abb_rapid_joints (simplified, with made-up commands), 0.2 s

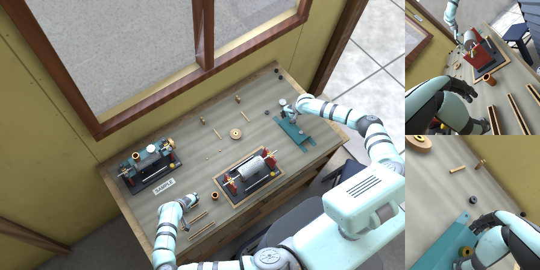R joints 43 47 -59 62 76 -56 38, 524 -342 53, -28 -1 -96, 96 3 -28, 55, tips 13 6 105, 20 73 106, 5 73 105. L joints 50 74 -80 95 130 -36 -55, 414 291 132, 0 0 -100, -36 93 -1, 43, tips 13 -11 104, 21 -67 105, 5 -67 105. Torso joints 387. Base. Camera 45 435 1609, 37 -22 -90, -55 -83 -3
T_ROB_R: MoveAbsJ [43.2,47.5,-58.6,61.6,76.0,-55.6,37.7], v10, fine, tool0;
T_ROB_R: g_MoveTo 54.8;
T_ROB_R: Set_thumb [13.1,5.7,104.8];
T_ROB_R: Set_index [19.7,73.2,105.6];
T_ROB_R: Set_middle [5.3,73.2,105.3];
T_ROB_L: MoveAbsJ [50.0,73.8,-80.4,95.3,129.6,-36.0,-55.1], v10, fine, tool0;
T_ROB_L: g_MoveTo 43.1;
T_ROB_L: Set_thumb [12.7,-11.3,104.4];
T_ROB_L: Set_index [20.5,-66.7,105.4];
T_ROB_L: Set_middle [5.2,-67.2,105.2];
Set_torso [387.1];
Set_base [0.0,0.0,0.0];

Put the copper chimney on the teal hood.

T_ROB_R: g_MoveTo 49.9;
T_ROB_R: Set_thumb [13.1,9.7,104.8];
T_ROB_R: Set_index [19.7,69.2,105.6];
T_ROB_R: Set_middle [5.3,68.2,105.3];
T_ROB_L: g_MoveTo 46.3;
T_ROB_L: Set_thumb [12.7,-9.3,104.4];
T_ROB_L: Set_index [19.5,-68.7,105.4];
T_ROB_L: Set_middle [5.2,-69.2,105.2];
Set_base [-0.1,-0.2,0.0];
